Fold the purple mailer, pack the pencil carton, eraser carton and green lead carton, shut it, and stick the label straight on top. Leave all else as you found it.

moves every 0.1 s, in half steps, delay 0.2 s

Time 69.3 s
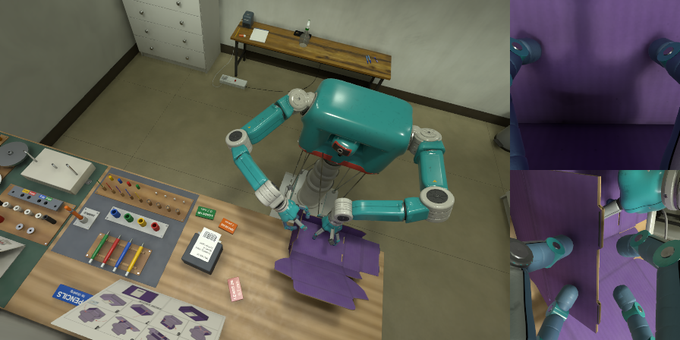C558 R563732337567571479527450418050t500468623i531500623m500532623r470500623e502712413 L599765340500600494412497452105t500559622i559500623m500440623r441500623e665683337

R505502493r499500500
R521504488e508494488 Lt500500501
R538506484r499500500
R543506481r499500500
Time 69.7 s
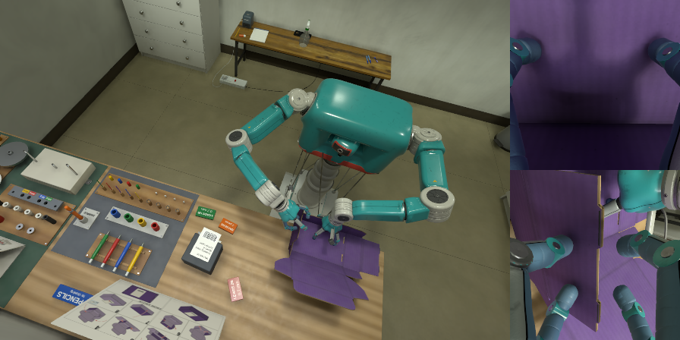C558 R564732337567571479527449418050t500468623i531500623m500532623r469500623e502712412 L599765340499600494412497452104t500559623i559500623m500441623r441500623e666683337

R543508481
R540520482 Lt500500501r501500500
R531528485
R509528493t500501500 Li487500504
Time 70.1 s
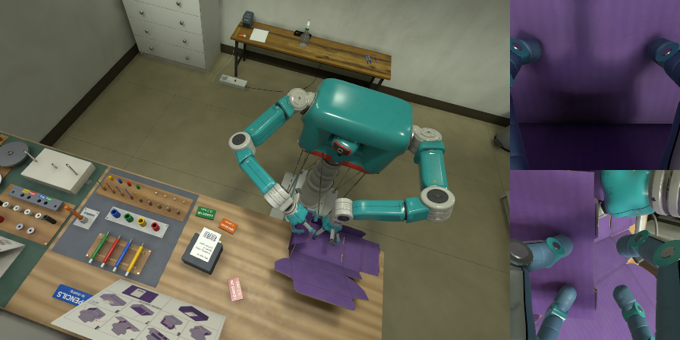C558 R573733334567571479527450418050t500468623i531500623m500532623r467500623e507712407 L599765340499600494412496452104t500559623i559500623m500441623r441500623e666682337

R487524500
R469524504
R457522506502500501500
R453524507t500497501
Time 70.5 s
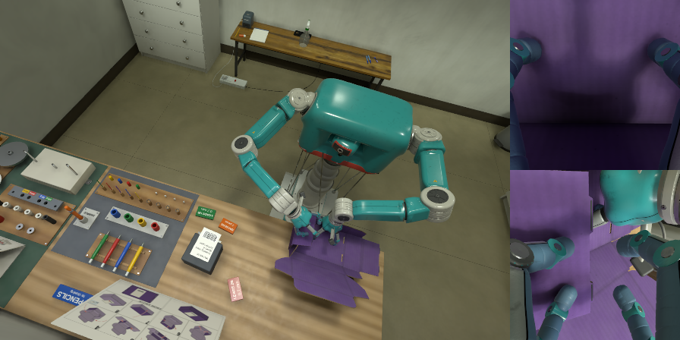C558 R574738334567571479527449418048t500471623i531500623m500532623r469500623e506715409 L599765340499600494412496452104t500559623i559500623m500441623r442500623e665682337

R455526507502500505500t500496501 Li487500502
R464534506504500512500 Lr500500499
R476542502506500513500t500495501r498500501
R485550499502500505500
